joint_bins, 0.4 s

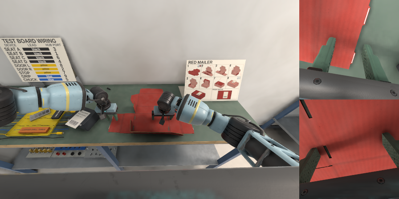R joints 64 20 -71 84 48 -86 59, 502 -91 16, 19 0 -98, 2 100 0, 104. L joints 97 36 -117 84 -84 58 -137, 496 228 26, 0 -9 -100, 4 100 -9, 45. Torso joints 511. Base. Head -1 45. Camera 100 -1 589, 71 -2 -70, -2 -100 0

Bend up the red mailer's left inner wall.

128 128 128 128 128 128 128 241 126 126 128 127 127 126 129 103 128 128 128 128 128 128
